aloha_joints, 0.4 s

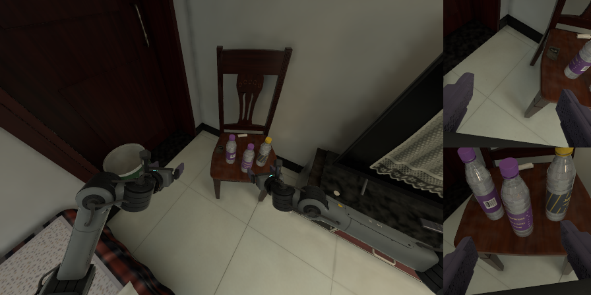R joints 54 52 -74 114 -21 -55 -85, 598 -176 695, 82 11 -56, 13 -99 0, 94. L joints 28 29 -13 122 -84 -68 -73, 565 210 778, 81 -6 -59, -7 -100 0, 94. Torso joints 154. Base. Head 0 50. Camera 237 0 1283, 64 0 -76, 0 -100 0
[0.494, 0.498, -0.228, 2.130, -1.460, -1.187, -1.277, 1.00, 0.947, 0.910, -1.288, 1.994, -0.371, -0.957, -1.486, 1.00, 0.154, 0.000, 0.000, 0.000, 0.001, 0.870]

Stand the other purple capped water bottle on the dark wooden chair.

done
